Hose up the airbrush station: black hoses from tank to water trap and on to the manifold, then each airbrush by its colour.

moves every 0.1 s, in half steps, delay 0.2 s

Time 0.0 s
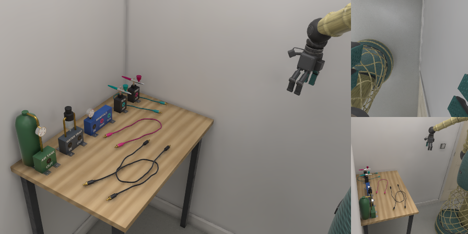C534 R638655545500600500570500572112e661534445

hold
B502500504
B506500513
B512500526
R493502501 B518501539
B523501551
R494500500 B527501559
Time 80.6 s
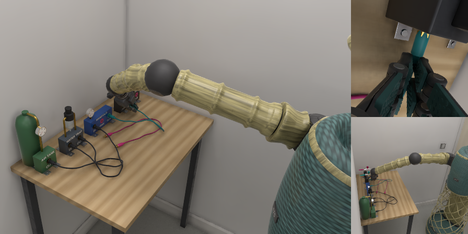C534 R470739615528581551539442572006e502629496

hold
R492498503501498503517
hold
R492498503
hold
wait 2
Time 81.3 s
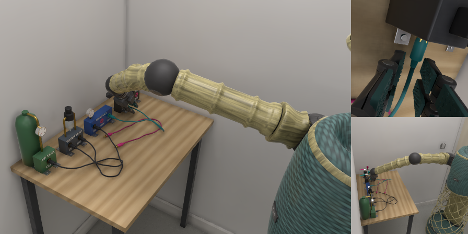C534 R468739615527581551539442572023e502629496

hold
hold
hold
R517488481
R532478464
R540466451
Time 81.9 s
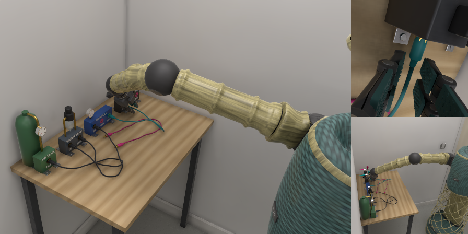C534 R469739615527581551539442572023e503629496

R540462450
R532470459
R522482474
R510494487
R502498496
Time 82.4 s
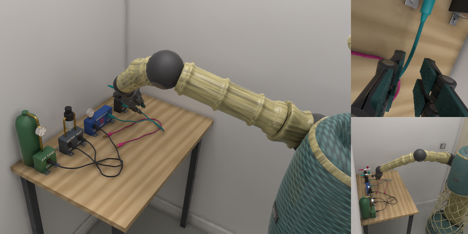C534 R478731604526581552539442572023e504617485

hold
hold
R491492490495490502527
R482486482490478504500
R470476472482464506500
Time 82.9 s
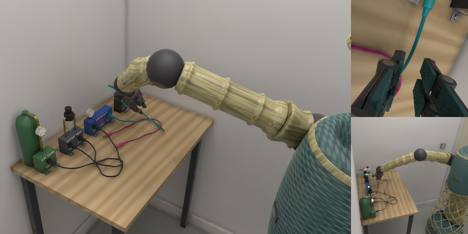C534 R479730603526582551538442572023e504615483

R463472465478454506500
R458470461475450507500
R459476459474448504500
R457482458473446502500
R457492458472446499500
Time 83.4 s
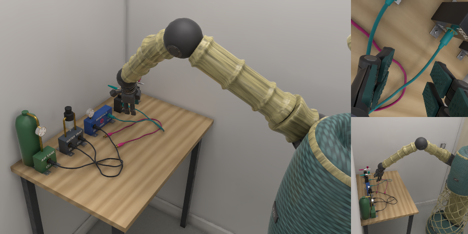C534 R470724595504591542509458590050e515595494

R458500461471448497500
R458510461473448493500e544502592
R460518462473448491500e529522581
R460522460476450490500e518532570
R468520467480456490500e509536556
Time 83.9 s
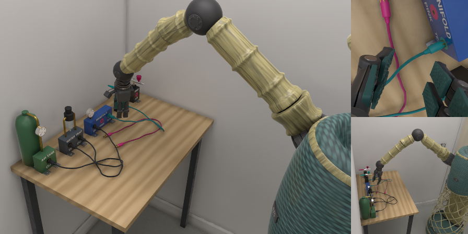C534 R458724583494598517462482591050e530585517

R474516474484466491500e503536540
R482512480490476494500e500528526
R490506487493484495500
R496502494
hold
